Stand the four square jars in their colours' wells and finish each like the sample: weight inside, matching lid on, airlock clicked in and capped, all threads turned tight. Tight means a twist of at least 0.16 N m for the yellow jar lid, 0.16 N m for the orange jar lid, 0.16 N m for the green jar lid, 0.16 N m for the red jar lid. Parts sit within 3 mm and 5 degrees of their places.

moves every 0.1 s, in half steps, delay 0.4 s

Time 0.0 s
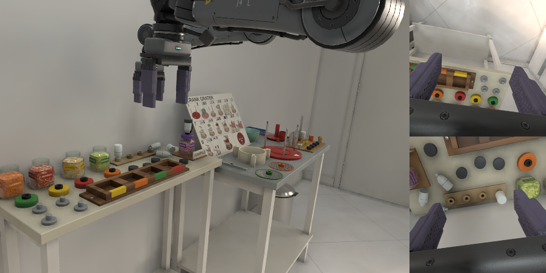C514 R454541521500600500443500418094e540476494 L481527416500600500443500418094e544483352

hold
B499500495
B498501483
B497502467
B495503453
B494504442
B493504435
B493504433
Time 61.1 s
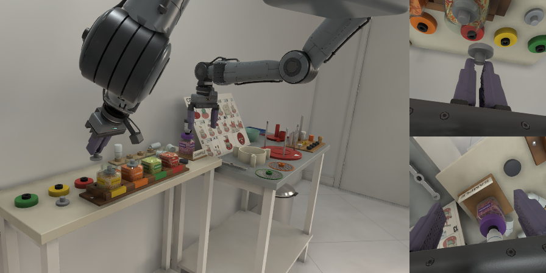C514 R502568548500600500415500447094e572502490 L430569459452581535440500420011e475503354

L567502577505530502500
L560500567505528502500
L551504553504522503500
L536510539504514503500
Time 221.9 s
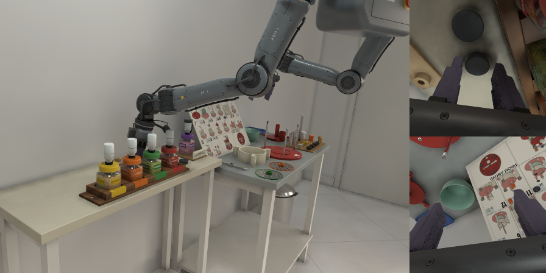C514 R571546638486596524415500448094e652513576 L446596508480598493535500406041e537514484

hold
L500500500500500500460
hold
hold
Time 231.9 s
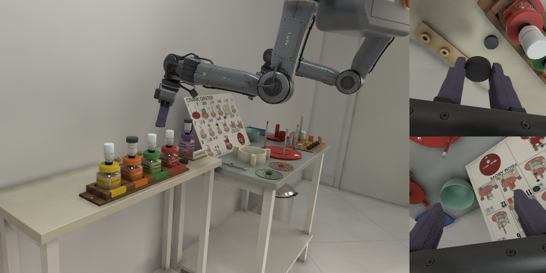C514 R571546638486596523415500448094e652513576 L465561524479598499503500400034e556518483

hold
L499502498
hold
hold
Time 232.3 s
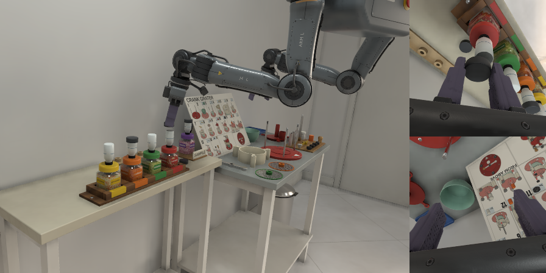C514 R571546638486596523415500448094e652513575 L474560511479598498510501401034e568519479

hold
hold
L500502500
L500506500
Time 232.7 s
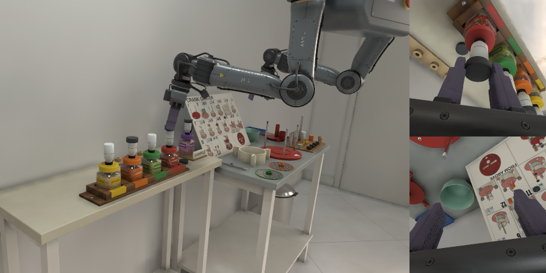C514 R571546638486596524415500448094e652513576 L475561510479598498511500401034e569519479

L502510499
L502510499
L500510500
L500510500
L500508500
hold
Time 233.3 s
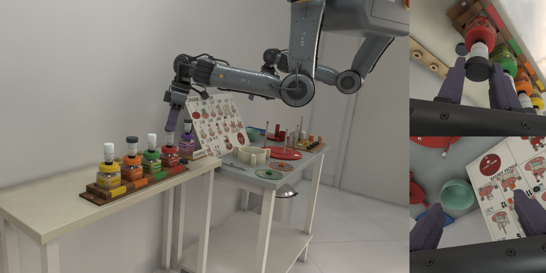C514 R571546638486596524415500448094e652513576 L475562510479598498511500401034e569519478

L500502500
hold
hold
L500502500500500500510
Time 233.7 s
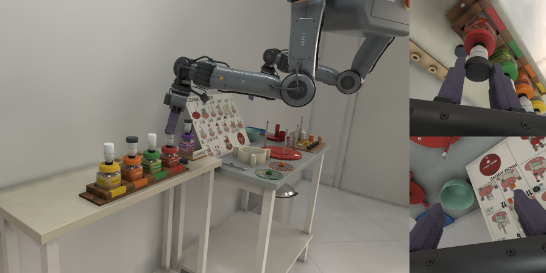C514 R571546638486596524415500448094e652513576 L475565510479598498511500401034e569518477

hold
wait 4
L502494499
L504484500
L513468509500504500500
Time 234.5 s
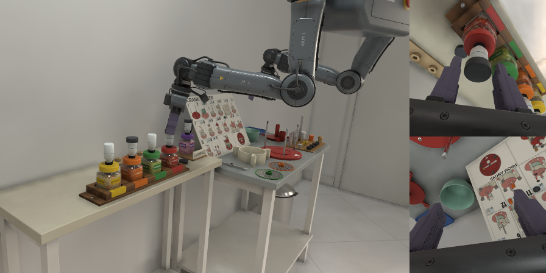C514 R571546638486596524415500448094e652513576 L475565510479598498511500401044e569518477

L527450525500510500500
L543464544500516500500
L552502564499520498500
L551538571499520498500
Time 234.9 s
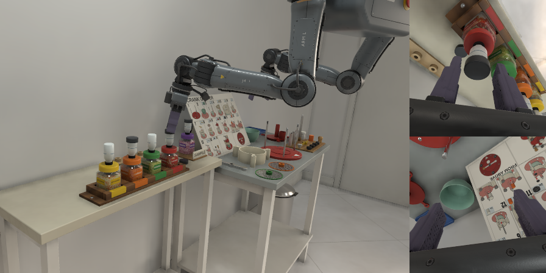C514 R571546638486596524415500448094e652513576 L476562510479598498511500401044e570518478

L540562567500520500500
L528580555500522500500
L513590542502522499500
L501594530502520499500
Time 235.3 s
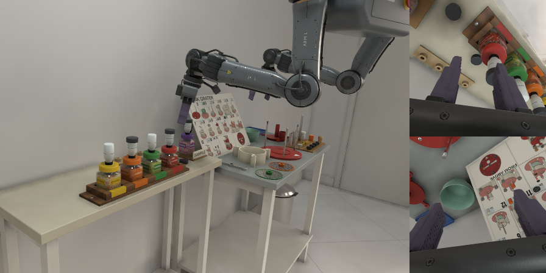C514 R571546638486596524415500448094e652513576 L485558522480598500498500400044e573518477

L495592522503520501500e460498490
L489580514501516502500
L487562506500510500500
L491540504502506499500
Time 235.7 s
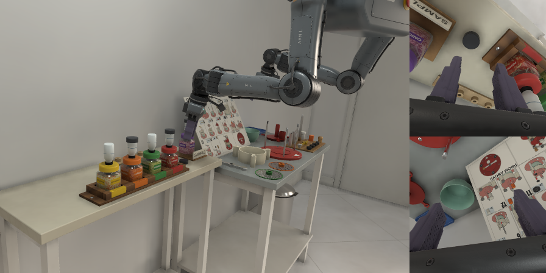C514 R571546638486596524415500448094e652513576 L490577533480598503482499402044e568517470

hold
hold
L500500500
hold
